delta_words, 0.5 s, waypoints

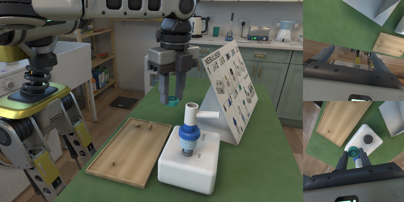R 51 219 485, -1 100 1, 84 0 54, 35. L 84 133 887, 0 100 0, -31 0 -95, 110. Camera 1251, 0 43 90, 100 -1 0

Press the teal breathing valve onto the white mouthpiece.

R right 40 up 29 near 48 tipaway 0 close 11 L right 0
